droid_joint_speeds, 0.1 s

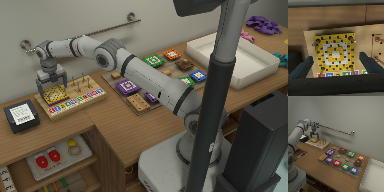R joints -24 69 43 -1 65 21, 754 298 77, 6 0 -100, 6 -100 0, 110. Torso joints 490. Base. Camera -419 578 994, 63 -43 -64, -55 -83 2

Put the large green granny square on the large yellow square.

[0.16, -0.34, 0.34, 0.01, -0.01, -0.16, 0.00, -0.001, 0.000, 0.000, 0.00]
